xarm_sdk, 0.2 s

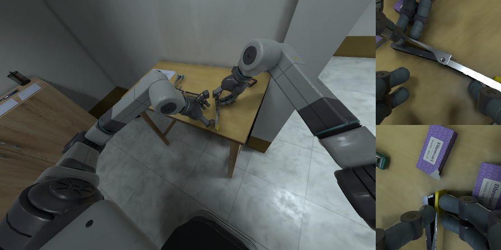R 673 221 24, -5 49 -87, 42 -78 -46, 4, tips 0 -11 143, 12 9 145, -12 10 146. L 583 234 32, 54 -24 -81, -66 -72 -23, 61, tips 0 40 146, 12 -37 147, -12 -39 147. Camera 293 51 450, 39 45 -80, 50 -83 -23
right.set_servo_cartesian([673.2, 220.9, 24.2, -152.1, -9.4, 23.3])
right.set_gripper_position(24)
right.move_thumb(0.0, -11.2, 143.2)
right.move_index(11.5, 8.9, 144.6)
right.move_middle(-11.5, 10.0, 145.7)
left.set_servo_cartesian([582.6, 234.4, 31.9, -164.2, -33.1, -51.3])
left.set_gripper_position(410)
left.move_thumb(0.0, 39.9, 145.9)
left.move_index(11.5, -37.5, 146.6)
left.move_middle(-11.5, -38.6, 146.8)

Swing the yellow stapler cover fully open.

right.set_servo_cartesian([673.3, 220.6, 19.9, -152.3, -9.2, 23.2])
right.set_gripper_position(19)
right.move_thumb(0.0, -10.4, 143.6)
right.move_index(11.5, 9.8, 145.6)
right.move_middle(-11.5, 9.7, 145.6)
left.set_servo_cartesian([582.9, 226.4, 31.2, -164.3, -33.1, -51.3])
left.set_gripper_position(412)
left.move_thumb(0.0, 40.4, 145.8)
left.move_index(11.5, -37.8, 146.7)
left.move_middle(-11.5, -39.1, 146.9)
